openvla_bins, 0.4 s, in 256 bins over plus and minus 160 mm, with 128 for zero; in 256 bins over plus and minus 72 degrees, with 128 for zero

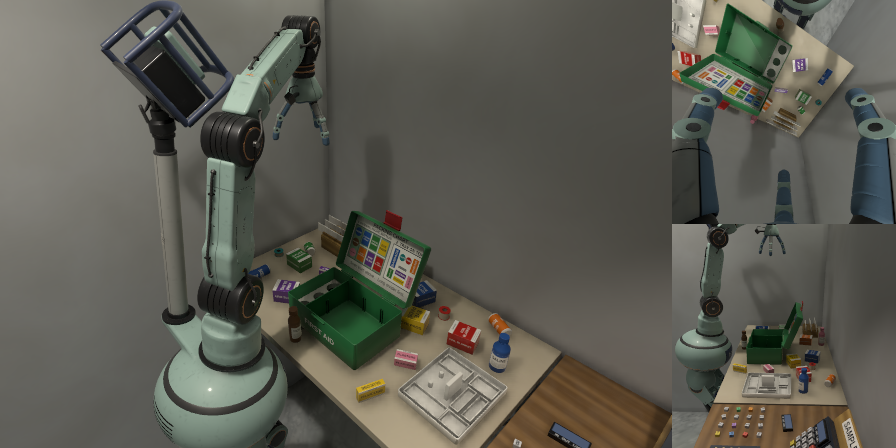R -80 -246 1176, 2 86 52, -66 -38 65, 142, tips 0 -82 147, 71 41 147, -71 41 147. Base. Camera 962, -1 -86 -51

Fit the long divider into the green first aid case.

147 149 168 127 157 143 219 128 139 128 119 122 128 137 122 128 128 128 128
